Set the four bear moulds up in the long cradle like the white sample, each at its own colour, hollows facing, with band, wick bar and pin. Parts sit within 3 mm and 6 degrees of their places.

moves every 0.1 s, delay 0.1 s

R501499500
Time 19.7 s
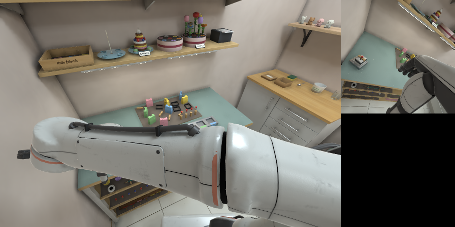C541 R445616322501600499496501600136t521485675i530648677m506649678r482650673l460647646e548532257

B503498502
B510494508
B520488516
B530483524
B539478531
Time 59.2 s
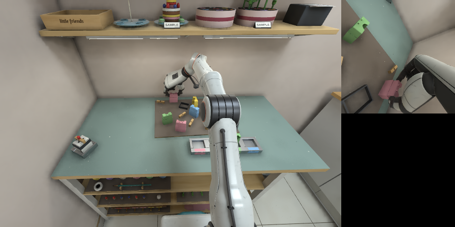C541 R504634455503591541400505495029t522532677i522602678m509562594r486558585l470558576e538568331

R503476490m500501496r499501496l500501497
R507473478
R511475464
R515478453m500501499r500502499
R515481448
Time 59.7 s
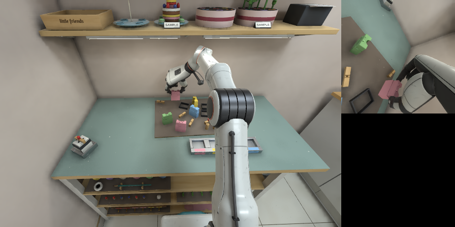C541 R508622443503591541400505496029t521532677i522602678m509563590r486559580l469559573e539557322

R516483446
R517484445r499502499l500500499
R518485443
R519486442
R519489442
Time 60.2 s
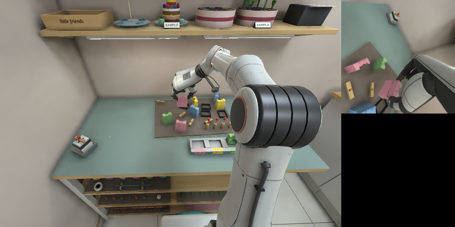C541 R517614414503590543400505496029t521532677i522602678m509564589r485561579l469559572e541538293

R519492441
R518496441
R519502440
R519511442
R518519444
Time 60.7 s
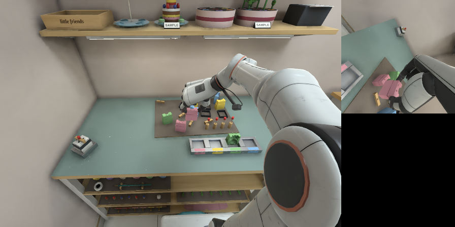C541 R527612382503590543400505496029t521532677i522602678m509564589r485561579l469559572e540531264

R516525447
R513528454
R510525465498500499500
R506518478
R504510488
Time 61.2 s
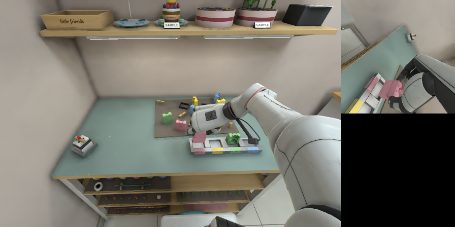C541 R535625358503590543400505496029t522532677i522602678m509564589r485561579l469559572e534533244

hold
hold
hold
R500500500
hold
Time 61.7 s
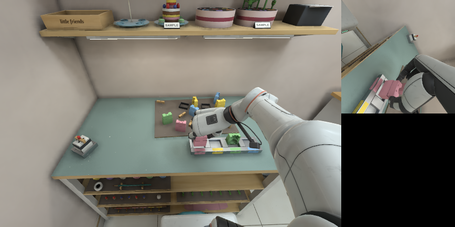C541 R535627356503591541400506496029t521532677i522602678m509564589r485561579l469559572e533533243

R500503500499501500500
R500506501499502500500
R499508501
R500510500
R500511499
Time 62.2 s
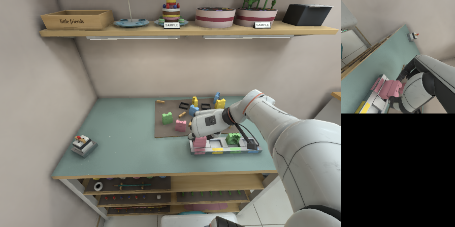C541 R535630357504591540400506498029t521532677i522602678m509564589r485561579l469559572e534533244

R501510499
R500507500
R500505500
hold
hold
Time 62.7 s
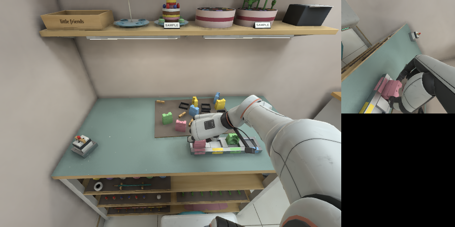C541 R535634357504591540400505498029t521532677i522601678m509564589r485561579l469559572e534532246

Rt501513498i501487498
Rt500504499i500496499
Rt500499500i500501500
Rt500499500
Rt500498500i500502500
Rt500498500i500502500
Rt500497500i500503500
Rm500500501r500500501l500500501
Ri500501500m500499507r500500504l500499502
R500495500m500499508r500497508l501497508
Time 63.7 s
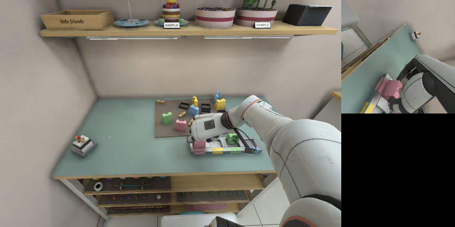C541 R535634356504591540400506498037t521527677i521606678m509564590r485561580l468559572e534532246

R500490500m500500508r501495507l501498505
R501484500m499500508r500497508l501498508
R500479501t500497500i500502500m499499507r500501505l501499506
R497475505499501501500t500496500i500504500m500499506r500501505
R493474512497503501500i500503500r500500503
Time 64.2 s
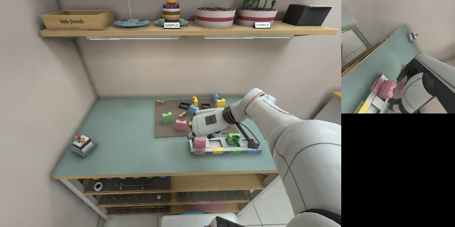C541 R535627357504591541400505498038t521526677i521607678m509562603r486558591l469555583e533533244

R485477525494505500500
R478484537491507500500r500499501
R474495544490509501500
R473505544490510502500
R473511541491509502500
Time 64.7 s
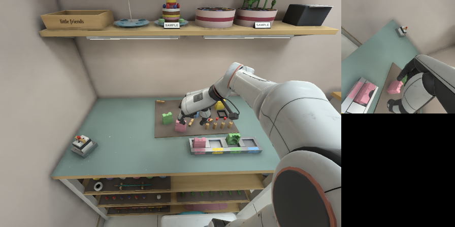C541 R524619373508597524401506510041t521523677i521610678m509562605r486557594l469555584e539531257

R475512535493508503500
R481509526496505502500
R489504515499503502500
R495501506
hold
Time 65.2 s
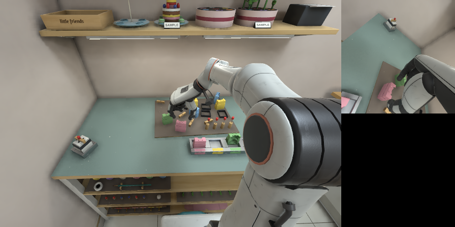C541 R514624387508599511402505520041t521523677i521610678m509562605r486557594l469555584e540533277

hold
hold
R500504500
R500510500
R500518499500499499500
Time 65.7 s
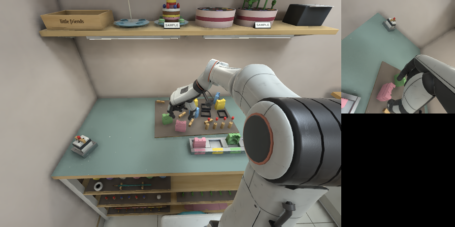C541 R513625387507599513402504520041t521523677i521610678m509562605r486557594l469555584e540533277

R500522499t500504500i500497500
R500518499t500506500i500492500
R501511499t500506500i500495500
R501504499t500505500i500495500
R500501499t500505500i500495500
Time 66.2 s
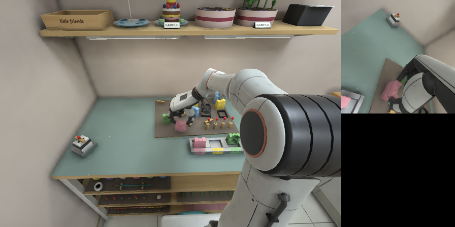C541 R514634387508599513402506519033t521529677i521604678m509562605r486557594l469555584e540534280

Rt500502500i500498500
Rt501508499i501492499m500500498r500500498l501500498
Rt502515497i502486497m500499495r500500496l501501496
Rt502517496i502483496r500500496
Rt501519496i502482496m500500495r500500496l501501496
Rm500500495r500500496l501501497
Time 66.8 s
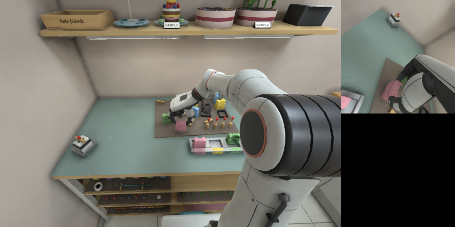C541 R513634387508599513402505519028t522531676i522601678m509561601r486557590l470556580e540534280

Rr500500496l501501497
Rm500500496r500501496l500501497
R500499500m500500496r500501496l500501497
hold
Rm500501496r499501496l500501497
